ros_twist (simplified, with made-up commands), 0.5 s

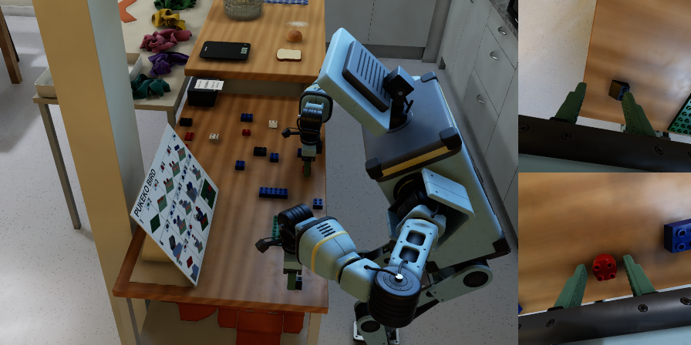R 360 -216 18, 0 -1 -100, -1 -100 1, 52. L 399 335 71, 0 0 -100, 0 -100 0, 52. Base. Camera 426 1264 1164, 6 -78 -62, -100 -8 1

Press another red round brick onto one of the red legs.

right_twist: {linear: {x: 0.000, y: 0.000, z: 0.000}, angular: {x: 0.00, y: 0.00, z: 0.00}}
right_gripper: {position: 0.002}
left_twist: {linear: {x: 0.000, y: 0.000, z: 0.000}, angular: {x: 0.00, y: 0.00, z: 0.00}}
left_gripper: {position: 0.052}
cmd_vel: {linear: {x: 0.000, y: 0.000}, angular: {z: 0.000}}
